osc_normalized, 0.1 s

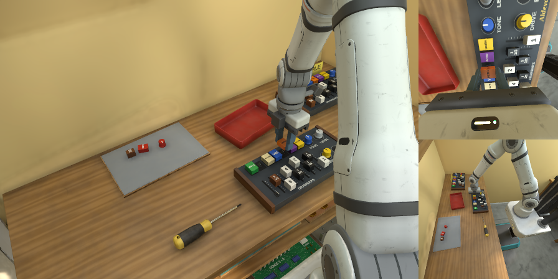R 467 -255 927, 1 0 -100, -100 1 -1, 31. Base. Camera 3 267 1541, 65 -38 -66, -55 -83 -6

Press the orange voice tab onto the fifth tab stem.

[-0.001, 0.000, -0.010, 0.000, 0.000, 0.000, 1.00, 0.000, 0.000, 0.000]
